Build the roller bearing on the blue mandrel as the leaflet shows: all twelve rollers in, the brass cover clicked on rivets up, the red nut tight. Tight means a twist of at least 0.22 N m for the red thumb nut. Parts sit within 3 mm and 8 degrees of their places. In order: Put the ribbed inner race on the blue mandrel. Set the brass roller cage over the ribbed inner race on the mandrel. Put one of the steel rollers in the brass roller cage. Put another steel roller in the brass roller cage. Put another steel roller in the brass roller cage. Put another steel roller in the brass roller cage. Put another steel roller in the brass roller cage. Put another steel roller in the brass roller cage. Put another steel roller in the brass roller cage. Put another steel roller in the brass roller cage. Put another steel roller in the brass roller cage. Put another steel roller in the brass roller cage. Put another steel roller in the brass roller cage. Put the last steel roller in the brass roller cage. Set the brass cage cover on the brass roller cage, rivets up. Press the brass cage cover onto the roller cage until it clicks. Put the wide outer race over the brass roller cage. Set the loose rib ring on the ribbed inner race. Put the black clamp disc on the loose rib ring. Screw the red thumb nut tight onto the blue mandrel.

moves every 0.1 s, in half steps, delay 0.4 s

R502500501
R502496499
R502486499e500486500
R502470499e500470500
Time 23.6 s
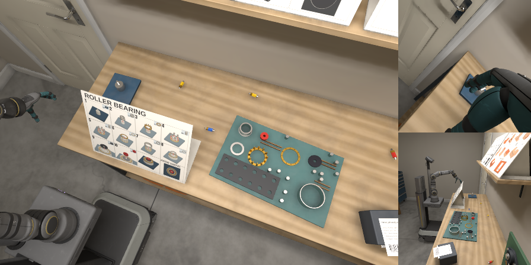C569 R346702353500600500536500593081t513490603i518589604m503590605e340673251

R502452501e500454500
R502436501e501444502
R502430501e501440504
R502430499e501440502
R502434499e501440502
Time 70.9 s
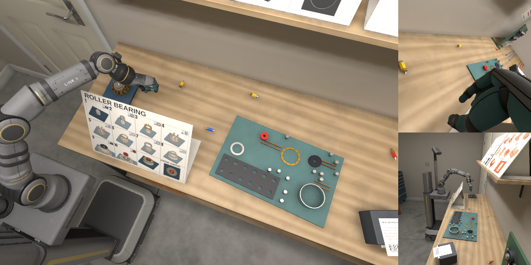C569 R450704369500600500600500496013t512521604i513558606m505537562e368650312

B499424502
B500423502
B499423502
B499424502
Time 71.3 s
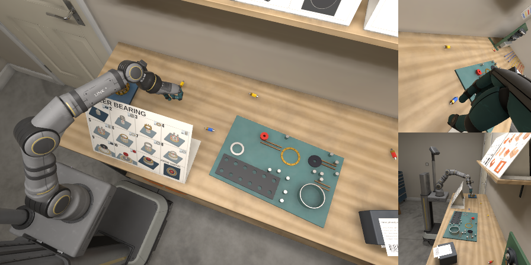C569 R474704359500600500600500497013t512521604i513558606m505537562e393650301

B499425502
B499428502
B499433502
B499439501
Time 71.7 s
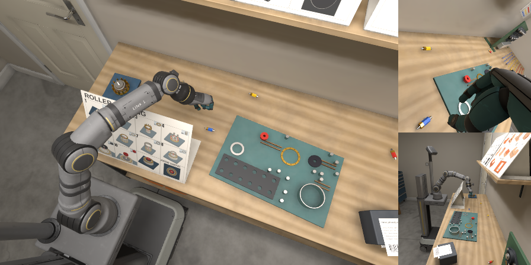C569 R502704348500600500600500497013t512521604i513558606m505537562e422650290

B500445501
B500451501
B500458501
B499467501
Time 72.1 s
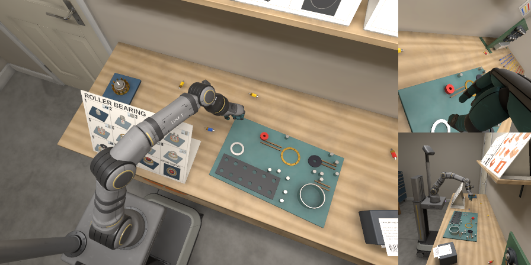C569 R527704338500600500600500498013t512521604i513558606m505537562e447650280

B500476501
B500485501
hold
hold
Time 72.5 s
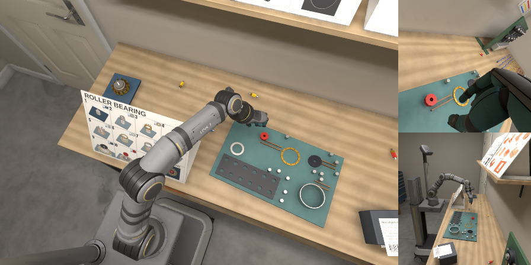C569 R544704332500600500600500498013t512521604i513558606m505537562e463650274

hold
hold
hold
R513510484
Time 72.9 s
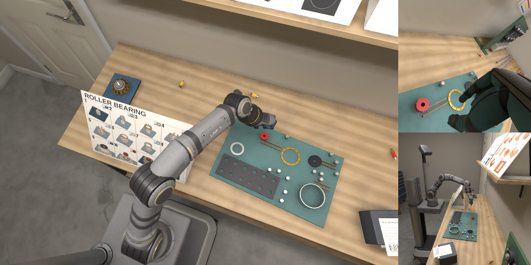C569 R547704331500600500600500498013t512521604i513558606m505537562e466650273

R524522467
R544538440
R560552419
R574564399
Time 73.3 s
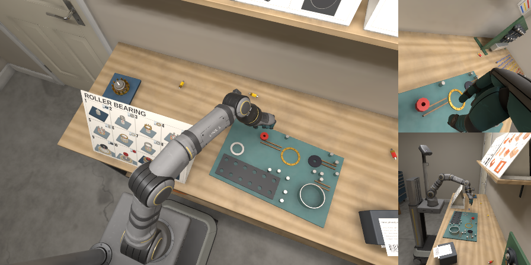C569 R547704331500600500600500498013t512521604i513558606m505537562e466650273

R582572387500502500500
R587576380
R587578377
R584574382
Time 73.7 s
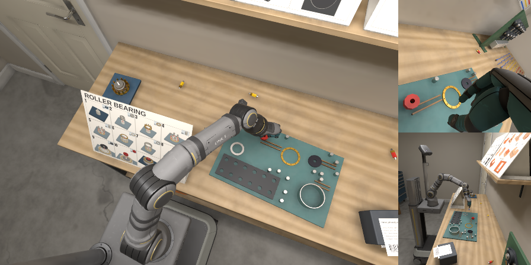C569 R554711321500600500600500498013t512521604i513558606m505537562e468649270

R576570395
R560560416
R544550440
R526532465
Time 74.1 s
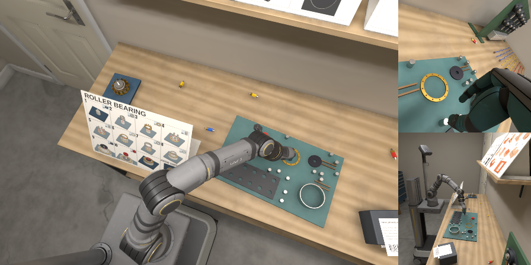C569 R567723303499600500600501498013t512521604i513558606m505537562e475650267

R513518481
hold
hold
hold
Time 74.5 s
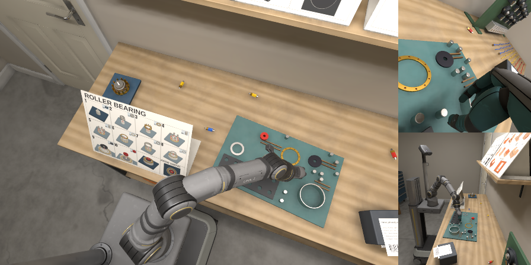C569 R574731292499600500600501498013t512521604i513558606m505537562e481652265

hold
R501520507
R500538513
R500556516
R500556513
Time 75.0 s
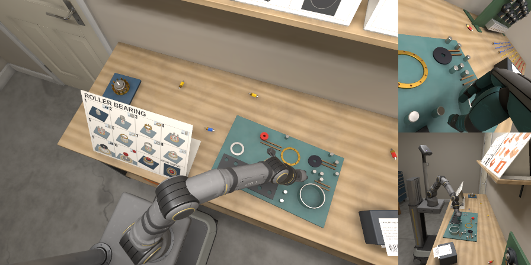C569 R575732291500600500600500498013t512521604i513558606m505537562e481653265

R499544508
hold
hold
hold
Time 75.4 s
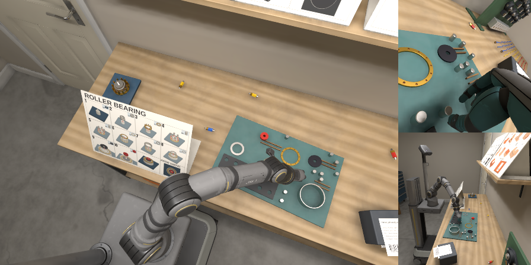C569 R575738293500600500600500498013t512521604i513558606m505537562e483655268

hold
hold
Rt500505500i500494500
hold
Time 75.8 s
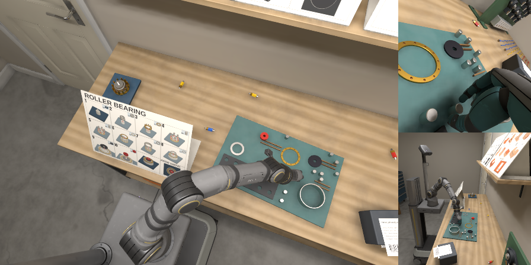C569 R575741293500600500600500498013t512521604i513558606m505537562e484657269

Ri500494500
Rt500504500i500494500
Rt500504500i500494500
Rt500499500
Rt501504499i501494498m500500499
Rt501507498i501493497m500500497
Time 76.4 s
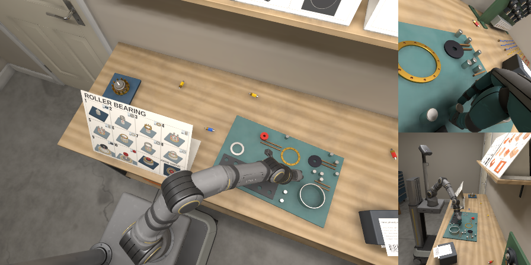C569 R575741293500600500600500498006t512526604i513552606m505537562e484657269

hold
Rt501510498i501493498m500500497
Rm500500497
Ri501492498
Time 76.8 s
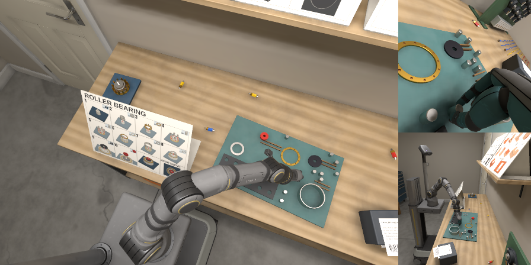C569 R575741293500600500600500498005t513525605i513548606m505537562e484657269

Rt500508498m500500497
hold
hold
R500476500m500500498
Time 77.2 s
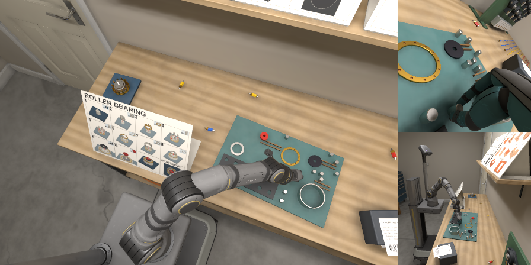C569 R575741293500600500600500498004t513527605i513549606m505537558e484657269

R500448500
R500406503
R492374506
R469362529
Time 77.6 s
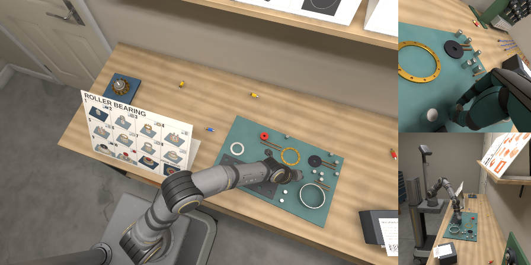C569 R575741293500600500600500498003t512527605i513549606m505537556e484656269

R438370554
R406400584
R383434606
R369460618
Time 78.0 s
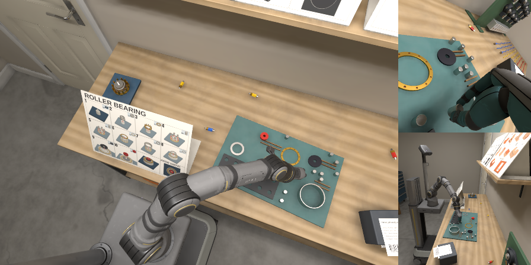C569 R575728294500600500600500498004t512527605i513549606m505537554e479651265

R363472623500498500500
R361476624
R360478625
R358478627498498501500
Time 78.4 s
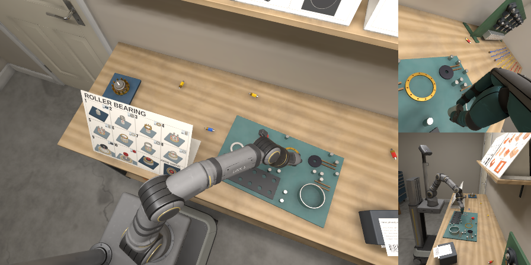C569 R562713306500600500600500498004t512527605i513549606m505537554e469646265

R360478625
R367480619
R378482607
R400486589
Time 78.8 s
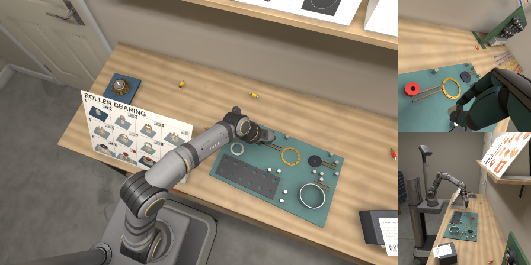C569 R541710325500600500600500498004t512527605i513549606m505537554e461645268

R423488567
R452494543
R474496522t502508498
hold
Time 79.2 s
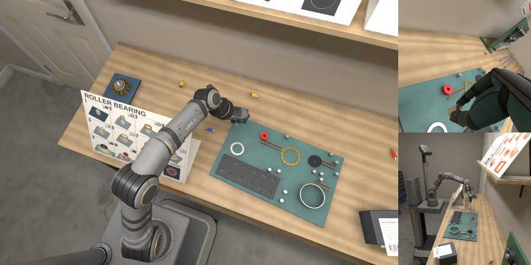C569 R522707342500600500600500499004t512527605i513549606m505537554e456648274

hold
hold
hold
hold
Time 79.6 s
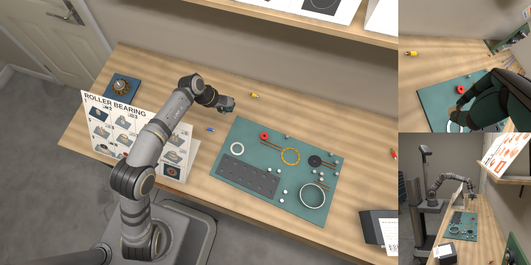C569 R514706349500600500600500499004t512527605i513549606m505537554e455649276

hold
R503498500
hold
hold
R503500500
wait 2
B500502500
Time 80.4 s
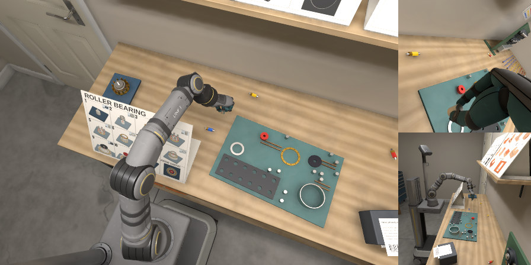C569 R514706350500600500600500499004t513527605i513549606m505537554e455649276

B500507500
B500516500
B500525500
B500534499
B501542499
B501550499
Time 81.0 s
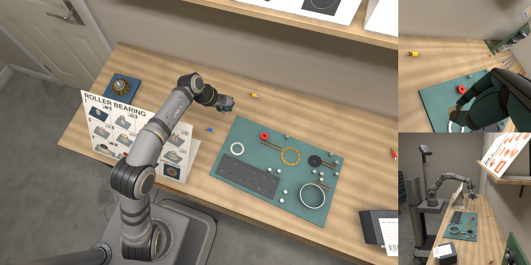C569 R513706350500600500600500499004t513527605i513549606m505537554e452650277

B501557499
B500563499
B501568499
B501572499
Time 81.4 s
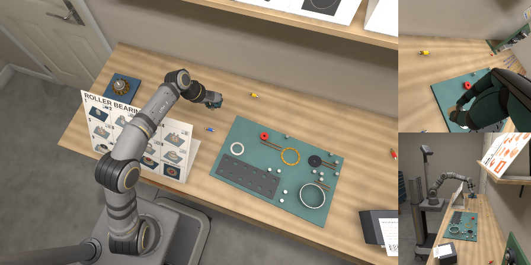C569 R500706355500600500600500499004t513527605i513549606m505537554e438650283

B501574499
B501576499
B501577499
B501577498
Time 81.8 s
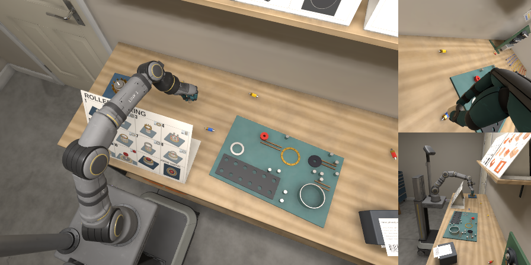C569 R476706364500600500600500499004t513527605i513549606m505537554e413650293

B500576498
B501573499
B501569499
B501564499
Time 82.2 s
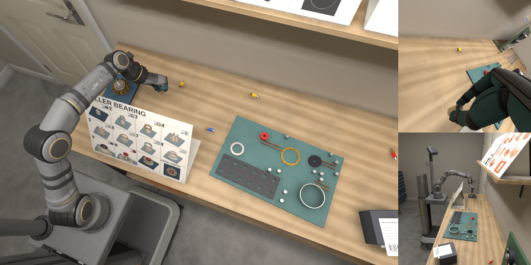C569 R445706377500600500600500498004t513527605i513549606m505537554e385650304

B500559499
B500552499
B500545499
B500537499
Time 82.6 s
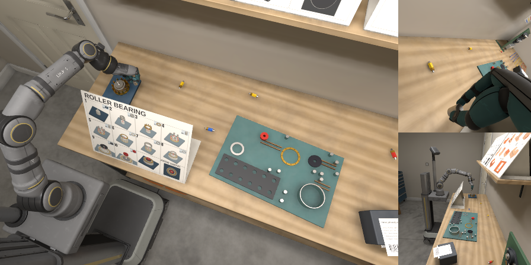C569 R422706386500600500600500498004t513527605i513549606m505537554e359650314

B501528500
B501519500
B500510500
Rt500508497
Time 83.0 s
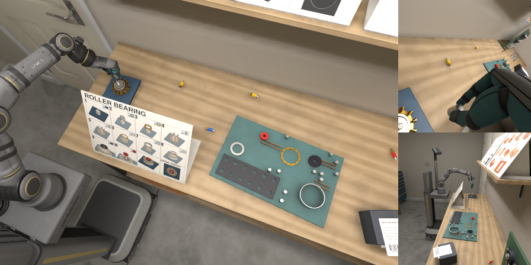C569 R403706393500600500600500498004t513527605i513549606m505537554e342650321

hold
hold
hold
hold
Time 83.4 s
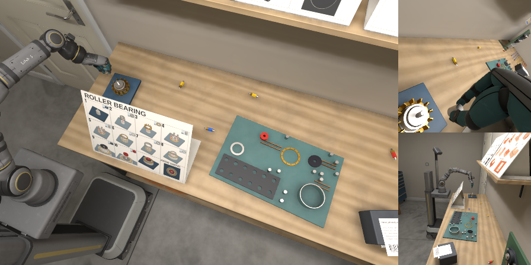C569 R397706395500600500600500498004t513527605i513549606m505537554e337650323

hold
R507516515
R516536531
R525560553
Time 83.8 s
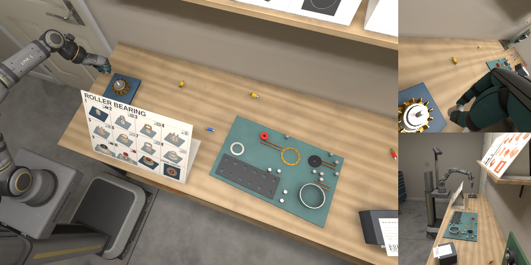C569 R397706395500600500600500498003t512527604i513549606m505537554e337650323

R531576566
R529576565
R526566554
R517544535
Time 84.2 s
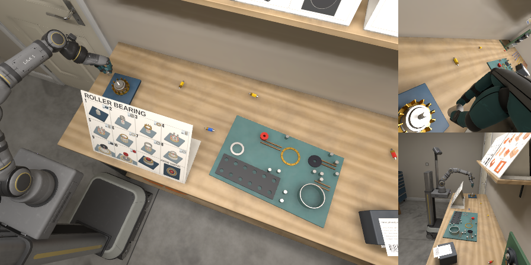C569 R399710399500600499600500498003t512527604i513549606m505537554e338653327

hold
hold
R503502503502500499500
hold
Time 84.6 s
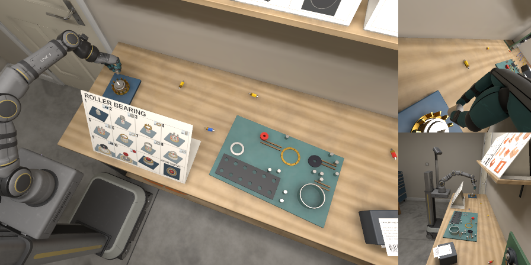C569 R403720407500600499600500497003t512527604i513549606m505537554e342663336

hold
R497516500
R494534500
R492550499
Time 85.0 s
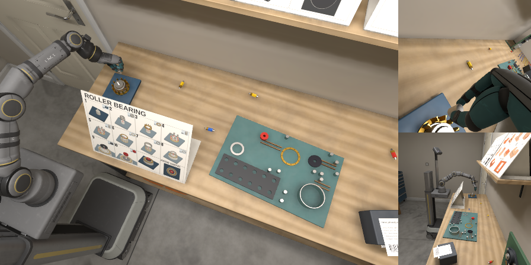C569 R403721408500600500600500497003t512527604i513549606m505537554e343664336

R492552499
R493540498
hold
hold
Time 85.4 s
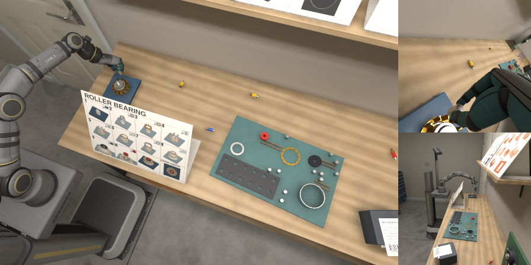C569 R403725408500600500600500497003t512527604i513549606m505537554e342664337

hold
hold
hold
hold
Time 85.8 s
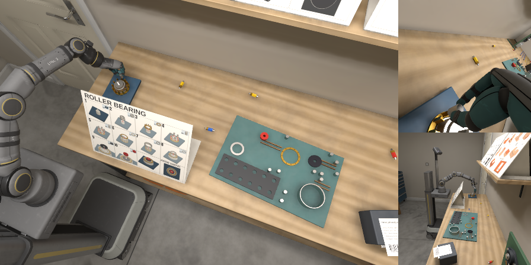C569 R402730408500600500600500497003t512527604i513549606m505537554e341665338

hold
R500498500
Rt502508498
hold
R500500500
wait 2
R500506500500500497500
R500514500500500494500
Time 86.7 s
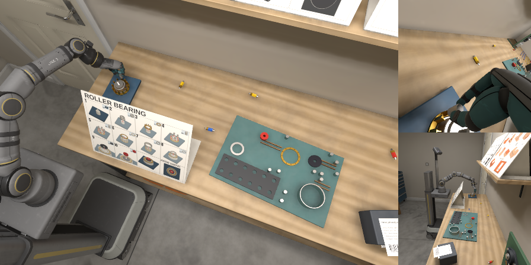C569 R402730408500600500600500497004t513527604i513549606m505537554e341665338

R500520500499500493500
R500524500
R502524499
R502522499500500497500
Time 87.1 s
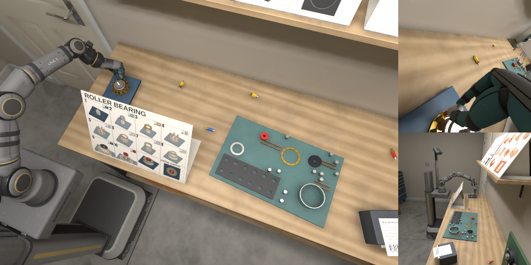C569 R402731408501600500600499497004t513527604i513549606m505537554e341665338

R502516499
hold
hold
hold
